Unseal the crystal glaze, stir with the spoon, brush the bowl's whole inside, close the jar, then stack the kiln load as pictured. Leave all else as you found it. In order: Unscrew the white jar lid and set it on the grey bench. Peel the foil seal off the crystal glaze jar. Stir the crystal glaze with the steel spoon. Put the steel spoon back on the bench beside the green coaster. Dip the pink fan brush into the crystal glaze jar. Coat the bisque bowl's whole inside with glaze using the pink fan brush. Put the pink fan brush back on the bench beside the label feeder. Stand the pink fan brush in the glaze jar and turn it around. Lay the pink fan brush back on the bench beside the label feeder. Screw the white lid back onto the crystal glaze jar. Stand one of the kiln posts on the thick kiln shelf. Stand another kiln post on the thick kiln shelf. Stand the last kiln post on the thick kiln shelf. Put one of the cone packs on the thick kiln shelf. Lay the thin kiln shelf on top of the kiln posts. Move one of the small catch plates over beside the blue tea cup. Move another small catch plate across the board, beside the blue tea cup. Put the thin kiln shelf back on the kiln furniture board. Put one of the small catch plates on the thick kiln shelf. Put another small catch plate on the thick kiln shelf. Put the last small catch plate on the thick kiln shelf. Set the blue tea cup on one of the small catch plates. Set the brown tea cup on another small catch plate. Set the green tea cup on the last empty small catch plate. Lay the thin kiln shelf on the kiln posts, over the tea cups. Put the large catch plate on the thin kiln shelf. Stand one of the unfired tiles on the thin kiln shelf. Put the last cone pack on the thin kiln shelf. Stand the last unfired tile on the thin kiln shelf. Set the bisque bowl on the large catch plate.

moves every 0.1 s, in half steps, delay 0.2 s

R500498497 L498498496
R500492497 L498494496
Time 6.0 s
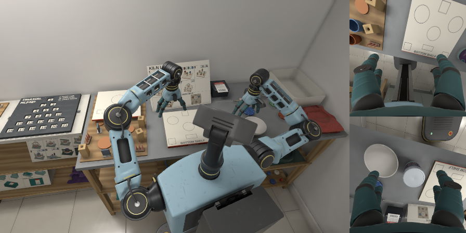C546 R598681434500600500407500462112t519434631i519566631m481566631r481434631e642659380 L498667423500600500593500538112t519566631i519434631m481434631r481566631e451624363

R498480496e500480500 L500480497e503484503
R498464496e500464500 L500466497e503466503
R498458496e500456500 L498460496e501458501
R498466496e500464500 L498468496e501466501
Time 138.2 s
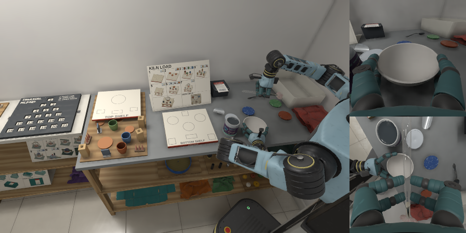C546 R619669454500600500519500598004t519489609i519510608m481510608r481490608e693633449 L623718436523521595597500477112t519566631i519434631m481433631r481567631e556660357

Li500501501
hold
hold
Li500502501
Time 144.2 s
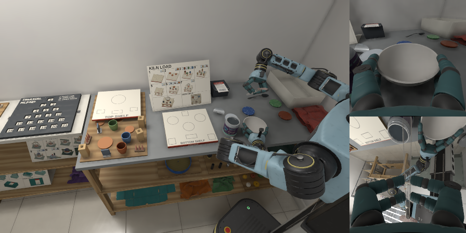C546 R606664448470562427595511471005t519490608i519510608m481510608r481490608e687641448 L623718436523521595597500477112t519566631i519434631m481433631r481567631e556660357

R485500492453542463500
R485502492451540462500 Li500502501
R485502492451540462500 Li500502500
R485502489451538462500 Lt499499499
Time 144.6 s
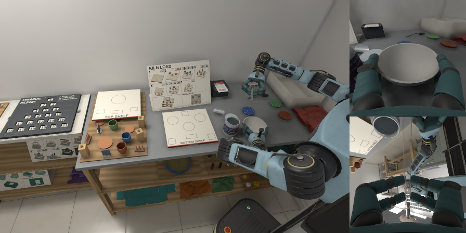C546 R603663447461546420582478448005t519490608i519510608m481510608r481490608e687643448 L623718436523521595597500477112t519566631i519434632m481433631r481567631e556660357

R485502489450538460500
R485502489448536462500 Li500502500
R487504491447534460500 Lt499500500i500502500
R487504491447532460500
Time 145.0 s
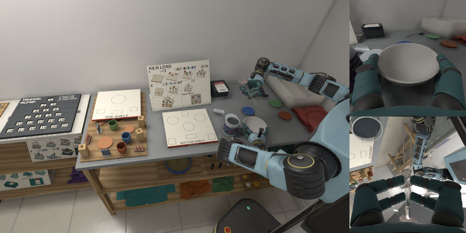C546 R600663445451531419558442443005t519490608i519510608m481510608r481490608e690646446 L623718436523521595597500477112t519566630i519434631m481433631r481567631e556660357

R485504489445530459500 Lt499500501i500502500
R485504489445528459500
R487504491448526462500
R493502493465518474500 Lt499499501
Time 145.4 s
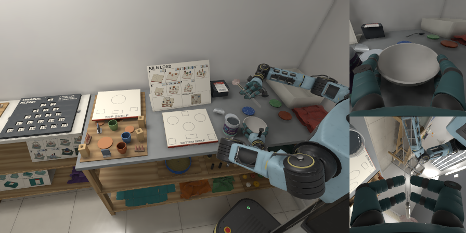C546 R597664444441518421529414459005t519490608i519510608m481510608r481490608e693648445 L623718436523521595597500477112t519566631i519434631m481433631r481567631e556660357

hold
hold
hold
R494502495481510485500
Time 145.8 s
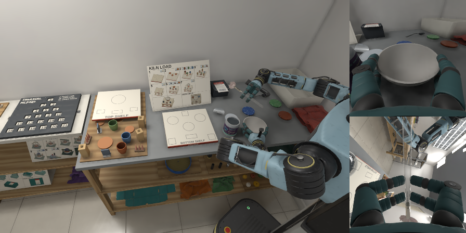C546 R596664444436511424512404475005t519490608i519510608m481510608r481490608e695648444 L623718436523521595597500477112t519566631i519434631m481433631r481567631e556660357

R490504491460518472500 Li500501501
R488506489447524463500
R487506491444524461500
R485506489441524461500 Li500502501
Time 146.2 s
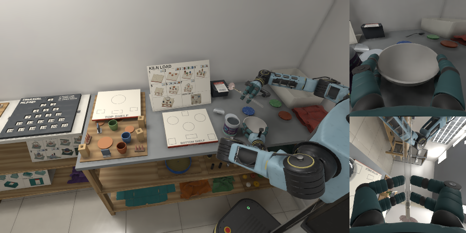C546 R594665443430506429497400494005t519490608i519510608m481510608r481490608e697649443 L623718436523521595597500477112t519566631i519434631m481433631r481567631e556660357

R485508489441522461500
R485508489440522462500
R488508489441522464500 Li500502501
R488506489440522465500
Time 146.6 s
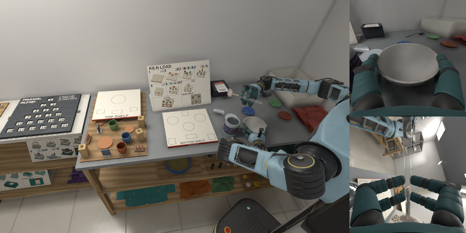C546 R591666442421500438475409533005t519490608i519510608m481510608r481490608e701649442 L623718436523521595597500477112t519566631i519434631m481433631r481567631e556660357

R488506489440520465500 Lt499500500
R487508488437520465500
R485508489439520467500 Lt499500499
R485508489439518467500
